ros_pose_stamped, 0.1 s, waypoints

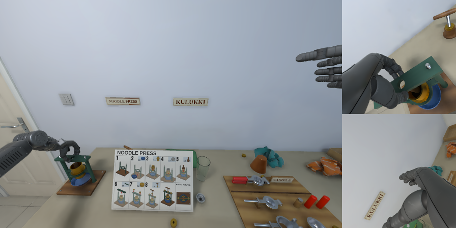R 354 -296 695, 87 45 -21, 43 -89 -15, 96, tips 15 -12 123, 21 106 124, 4 106 125, -13 107 122, -28 104 102. L 564 567 210, 0 0 -100, -100 1 0, 32, tips 14 -23 124, 24 -70 125, 6 -70 125, -10 -43 56, -22 -42 51. Base. Camera 85 4 692, 91 2 -40, 2 -100 0
right_pose: {position: {x: 0.3543, y: -0.2965, z: 0.6947}, orientation: {x: -0.769, y: -0.126, z: -0.596, w: 0.195}}
right_gripper: {position: 0.0960}
right_thumb: {thumb_x: 0.0149, thumb_y: -0.0120, thumb_z: 0.1231}
right_index: {index_x: 0.0211, index_y: 0.1057, index_z: 0.1242}
right_middle: {middle_x: 0.0039, middle_y: 0.1063, middle_z: 0.1253}
right_ring: {ring_x: -0.0126, ring_y: 0.1067, ring_z: 0.1216}
right_little: {little_x: -0.0281, little_y: 0.1044, little_z: 0.1022}
left_pose: {position: {x: 0.5636, y: 0.5665, z: 0.2102}, orientation: {x: 0.704, y: -0.710, z: 0.000, w: 0.001}}
left_gripper: {position: 0.0321}
left_thumb: {thumb_x: 0.0144, thumb_y: -0.0232, thumb_z: 0.1243}
left_index: {index_x: 0.0238, index_y: -0.0702, index_z: 0.1254}
left_middle: {middle_x: 0.0064, middle_y: -0.0704, middle_z: 0.1254}
left_ring: {ring_x: -0.0105, ring_y: -0.0426, ring_z: 0.0559}
left_little: {little_x: -0.0220, little_y: -0.0421, little_z: 0.0510}
base: {forward: 0.0000, left: 0.0000, turn_left: 0.000}

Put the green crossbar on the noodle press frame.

right_pose: {position: {x: 0.3544, y: -0.2970, z: 0.6946}, orientation: {x: -0.770, y: -0.125, z: -0.595, w: 0.196}}
left_pose: {position: {x: 0.5634, y: 0.5663, z: 0.2120}, orientation: {x: 0.704, y: -0.710, z: 0.000, w: 0.001}}
left_gripper: {position: 0.0199}
left_thumb: {thumb_x: 0.0142, thumb_y: -0.0225, thumb_z: 0.1244}
left_index: {index_x: 0.0238, index_y: -0.0703, index_z: 0.1255}
left_ring: {ring_x: -0.0097, ring_y: -0.0421, ring_z: 0.0561}
left_little: {little_x: -0.0213, little_y: -0.0413, little_z: 0.0507}
base: {forward: -0.0001, left: -0.0001, turn_left: -0.001}
